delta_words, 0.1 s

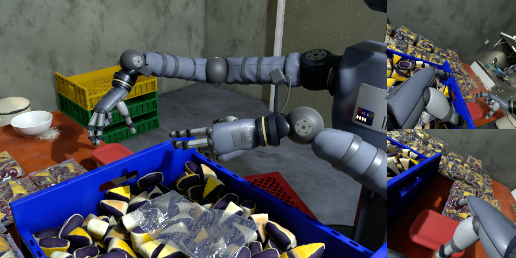R -232 505 982, 12 97 -22, -77 -5 -63, 96, tips 15 -13 123, 24 105 125, 6 106 126, -10 40 60, -22 40 55. L 3 372 744, -62 31 72, 76 0 65, 96, tips 15 12 123, 24 -106 124, 7 -107 125, -10 -40 66, -21 -39 60. Camera 1352, -1 44 90, 100 1 0

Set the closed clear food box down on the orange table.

R right 6 up 23 away 17 tipnear 9 cw 2 tipright 2t500500500i500500500m500499500r500500503l501500501 L away 1t500500500i500500500m500500501r500500500l500500500
